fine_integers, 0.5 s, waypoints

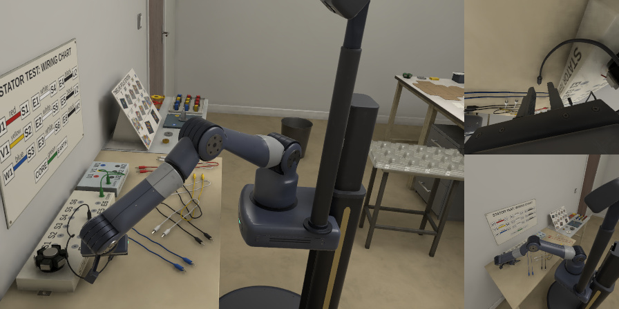R 545 295 47, 12 -66 -74, 99 17 1, 26. Base. Camera 274 1225 794, -4 -91 -42, -100 2 7
54500,29527,4727,16227,19109,-6127,2613,0,0,0

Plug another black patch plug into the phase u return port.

54793,27471,2475,19521,17449,-6784,2613,6,8,-3
